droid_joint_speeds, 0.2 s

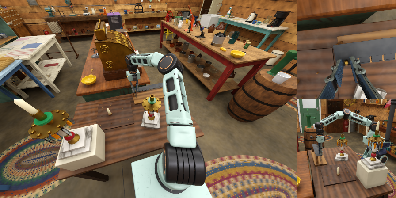R joints 20 66 53 63 -50 72 20, 666 53 921, 0 0 -100, 16 -99 0, 21. Torso joints 387. Base. Camera -4 114 1523, 65 -18 -74, -27 -96 0

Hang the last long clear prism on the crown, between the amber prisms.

[0.00, 0.00, 0.00, -0.01, 0.00, 0.00, 0.00, 0.95, 0.000, 0.000, 0.000, 0.00]
